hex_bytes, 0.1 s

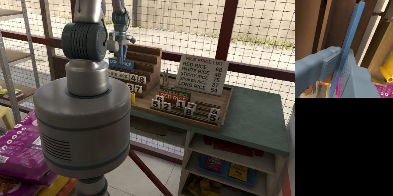R -134 439 1302, -1 100 -1, -39 -1 -92, 5. Base. Camera 594, 2 45 89, 100 -5 0

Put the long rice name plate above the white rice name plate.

80A800817800800800FFF800800800
